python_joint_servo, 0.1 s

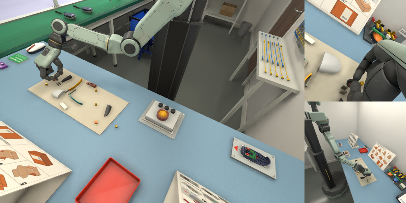R joints 92 31 71 35 -80 -57, 194 -643 52, 8 -3 -100, 83 -55 8, 0, tips 22 45 128, 25 66 130, 8 54 78, -14 50 69. Torso joints 650. Base. Camera 766 -152 621, -64 6 -76, -4 99 11
arm.servo_j([1.597, 0.543, 1.239, 0.616, -1.389, -0.996])
arm.gripper.move(0.000)
arm.move_thumb(0.022, 0.045, 0.128)
arm.move_index(0.025, 0.066, 0.130)
arm.move_middle(0.008, 0.054, 0.078)
arm.move_ring(-0.014, 0.050, 0.069)
torso.move(0.650)
base.move(0.000, 0.000, 0.000)

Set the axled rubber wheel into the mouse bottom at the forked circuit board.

arm.servo_j([1.587, 0.530, 1.297, 0.600, -1.423, -0.962])
arm.move_thumb(0.022, 0.048, 0.127)
arm.move_index(0.025, 0.064, 0.129)
arm.move_middle(0.008, 0.054, 0.077)
